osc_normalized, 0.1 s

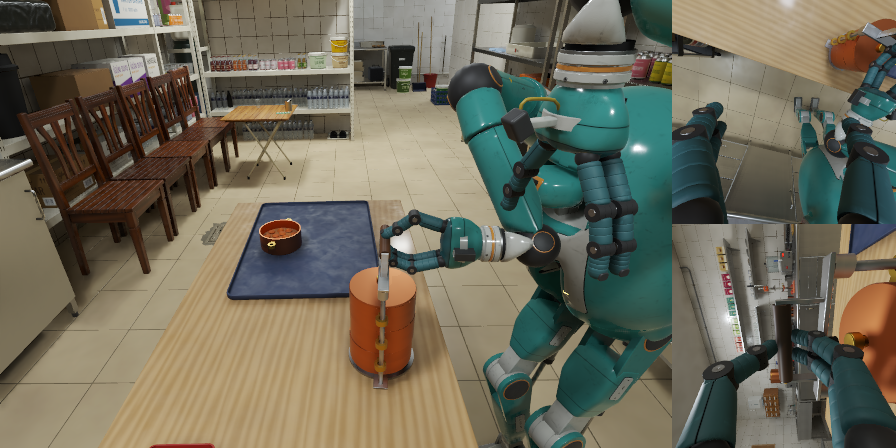R 518 60 257, 93 -36 -1, -1 1 -100, 11, tips 0 -14 144, 12 14 146, -12 14 146. L 424 291 387, 0 0 -100, -1 -100 0, 126, tips 0 75 145, 12 -74 147, -12 -74 147. Base. Camera 740 603 593, -21 -86 -46, -97 25 -3

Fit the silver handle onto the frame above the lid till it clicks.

[0.000, 0.001, -0.015, 0.000, 0.000, 0.000, 1.00, 0.000, 0.000, 0.000, 0.000, 0.000, 0.000, 0.000, 0.000, 0.000, 0.000, 0.000, 0.000, 0.000, 0.000, 0.000, -1.00, 0.000, 0.000, 0.000, 0.000, 0.000, 0.000, 0.000, 0.000, 0.000, 0.000, 0.000, 0.000]
